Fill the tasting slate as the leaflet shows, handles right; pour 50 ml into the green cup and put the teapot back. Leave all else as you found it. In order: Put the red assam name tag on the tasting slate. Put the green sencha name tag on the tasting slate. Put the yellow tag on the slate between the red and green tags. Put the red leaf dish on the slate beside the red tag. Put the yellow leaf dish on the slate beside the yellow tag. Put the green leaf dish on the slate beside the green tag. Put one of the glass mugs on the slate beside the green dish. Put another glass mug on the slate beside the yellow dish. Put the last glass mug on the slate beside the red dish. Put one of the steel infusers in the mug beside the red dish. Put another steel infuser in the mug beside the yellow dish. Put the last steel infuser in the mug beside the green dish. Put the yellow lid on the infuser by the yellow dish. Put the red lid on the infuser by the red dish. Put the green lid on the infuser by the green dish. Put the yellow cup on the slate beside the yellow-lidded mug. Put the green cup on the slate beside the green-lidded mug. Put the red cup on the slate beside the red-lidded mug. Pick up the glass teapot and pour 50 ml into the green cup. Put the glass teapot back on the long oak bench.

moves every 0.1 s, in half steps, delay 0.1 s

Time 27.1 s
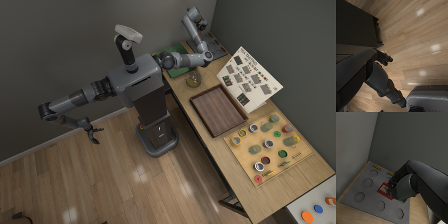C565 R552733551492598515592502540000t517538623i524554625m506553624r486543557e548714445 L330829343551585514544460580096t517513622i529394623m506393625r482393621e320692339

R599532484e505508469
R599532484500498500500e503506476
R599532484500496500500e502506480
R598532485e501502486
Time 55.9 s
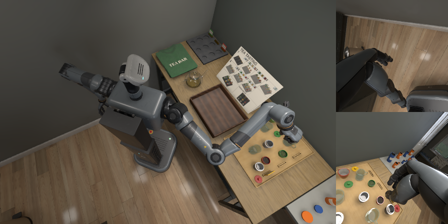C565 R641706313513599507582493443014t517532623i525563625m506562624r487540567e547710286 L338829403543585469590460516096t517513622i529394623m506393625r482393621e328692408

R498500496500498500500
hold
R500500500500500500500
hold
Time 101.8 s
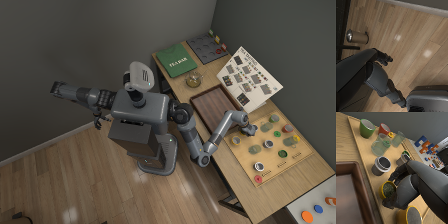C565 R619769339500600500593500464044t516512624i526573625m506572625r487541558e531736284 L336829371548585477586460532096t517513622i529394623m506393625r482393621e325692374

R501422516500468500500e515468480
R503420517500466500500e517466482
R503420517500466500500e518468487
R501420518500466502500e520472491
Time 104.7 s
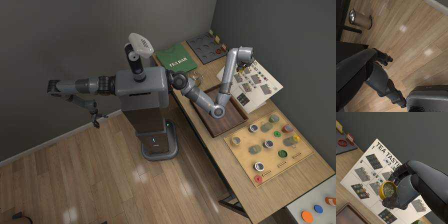C565 R604717450499600499573501569044t516512624i526573625m506572625r487542556e557721372 L328829379552585493571460558096t517513622i529394623m506393625r482393621e316692379

B564503565
B559502561
B553502554
L500500500 B545501546
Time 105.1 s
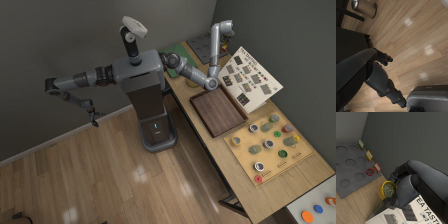C565 R580717504500600499559501581044t516512624i526573625m506572625r487542556e549721417 L322829382553585503559460570096t517513622i529394623m506393625r482393621e311692380

B536501538
R504498493 B526500527
L500500497 B516500516
R505498491 L500500500
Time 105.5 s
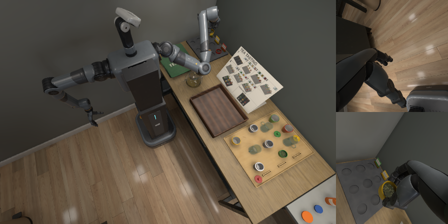C565 R564716531500600499550501586044t516512624i526573625m506572625r487542556e543721437 L319829384552585508552460576096t517513622i529394623m506393625r482393621e309692381

hold
hold
hold
hold
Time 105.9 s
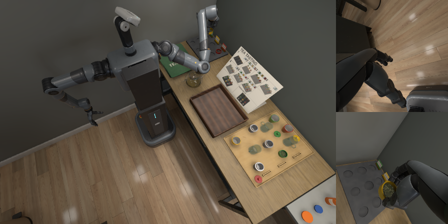C565 R564716531500600499550501587044t516512624i526573625m506572625r487542556e543721437 L319829384552585509552460576096t517513622i529394623m506393625r482393621e309693381

hold
hold
hold
Rt503519498i500492499r500501500
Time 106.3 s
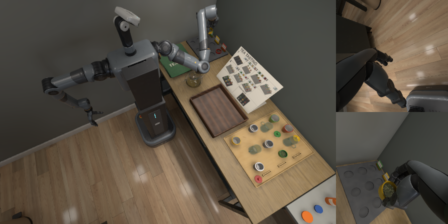C565 R563716532500600499550501587044t516512624i526573625m506572625r487542556e542721437 L319829384552585509552460576096t517513622i529394623m506393625r482393621e309693380

hold
R500504503500498500500
R506514508500492500500
R512526517500486500500
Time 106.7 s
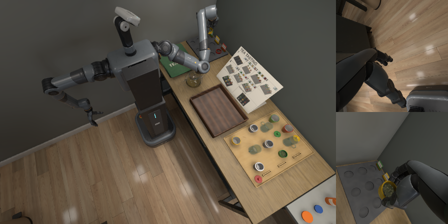C565 R563717532500600499548501587044t517512624i526574625m506572625r486543556e542722438 L319829384552585509552460576096t517513622i529394623m506393625r482393621e309693380

R519544527500478500500
R524558535500470500500t500518497
R529566542499466499500
R530570546500464497500
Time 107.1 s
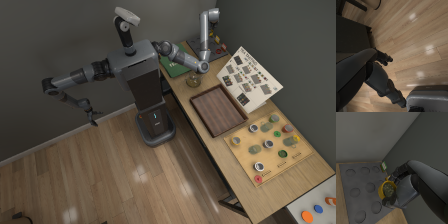C565 R568727538500600499532501595044t517512624i526574625m506572625r486543556e542723440 L319829384552585509552460576096t517513622i529394623m506393625r482393621e309693380

R530572546501462499500
R530572546501462499500
R532570545501462499500
R532572545500462500500
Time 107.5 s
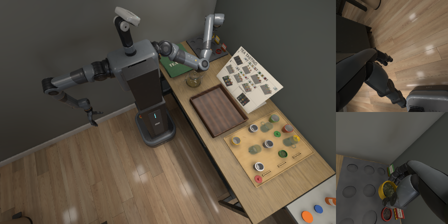C565 R574742548502600499505501600044t516512623i526574625m506573625r486543556e543724448 L319829384552585509552460576096t517513622i529394623m506393625r482393621e309693380

R530572546500462500500
R529570545501462499500
R525568541501466499500
R520564534501472499500
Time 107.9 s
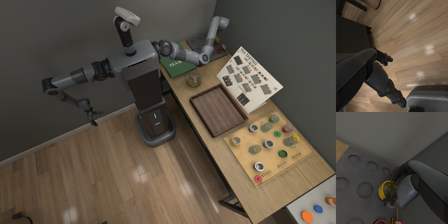C565 R581758558502600499477501597044t516512623i526574625m506573625r486543556e543723462 L319829384552585509552460576096t517513622i529394623m506393625r482393621e309693380

R514560522501482499500
R507552510501490499500
R503544503
R500532500
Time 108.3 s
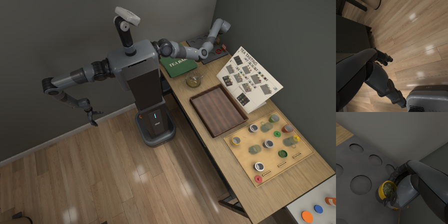C565 R584770563503600500465501594044t516512623i526574625m506573625r486543556e541724469 L319829384552585509552460576096t517513622i529394623m506393625r482393621e309693380

R500516500
R500504500
hold
hold
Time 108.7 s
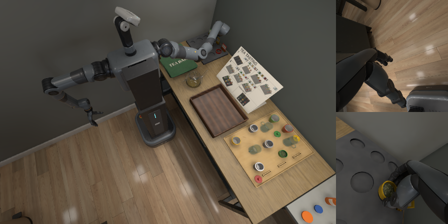C565 R584773563503600500466501594044t516512623i526574625m506573625r486543556e541724469 L319829384552585509552460576096t517513622i529394623m506393625r482393621e309693380

R504508501501500501500
R506516503503500503500
R506518503
R501516501
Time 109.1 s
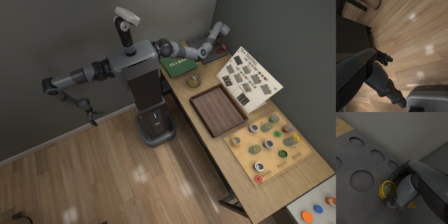C565 R585776563502600502466499594044t516512623i526574625m506573625r486543556e540725471 L319829384552585509552460576096t517513622i529394623m506393625r482393621e309693380

R500510500
hold
hold
Rt500509499i500496499m500495498
